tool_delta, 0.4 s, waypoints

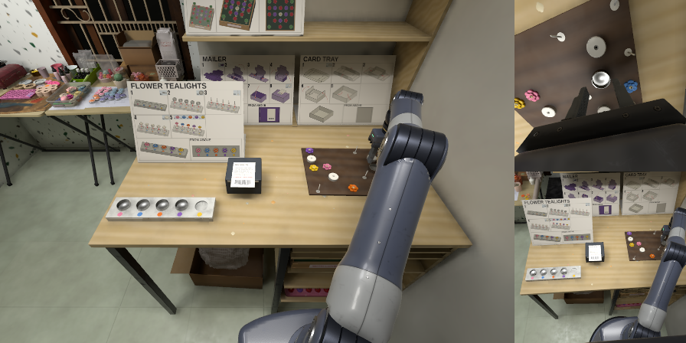R 437 569 626, 0 100 0, 100 0 -5, 46. Base. Head -6 45. Camera 632, 0 71 71, 100 0 0

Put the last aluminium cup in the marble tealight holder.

R502500534500500500500 B500500500
